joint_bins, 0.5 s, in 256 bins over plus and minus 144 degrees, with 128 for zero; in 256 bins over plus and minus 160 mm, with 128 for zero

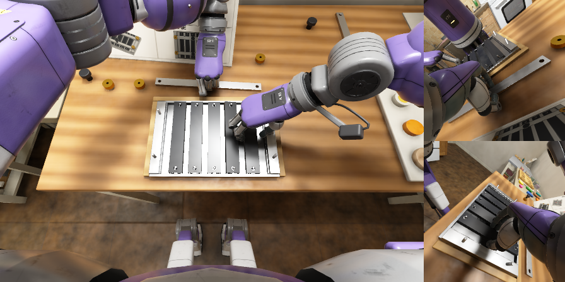R joints 118 60 -122 135 84 -33 -20, 306 -94 32, 0 0 -100, 1 100 0, 34, tips 14 23 125, 24 71 126, 7 73 126, -10 43 56. L joints 100 4 -97 51 110 -102 -135, 463 17 -3, 0 0 -100, 100 -6 0, 8, tips 17 -30 106, 18 -63 108, 6 -44 63, -10 -41 58. Torso joints 455. Base. Head 0 69. Camera 131 0 435, 36 0 -93, 0 -100 0

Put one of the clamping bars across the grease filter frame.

129 129 129 129 129 127 128 93 128 128 128 128 128 128 128 127 128 128 127 130 128 128 128 129 128 128 128 0 128 128 128 128 128 128 128 127 127 128 127 127 128 128 128 128 128 128
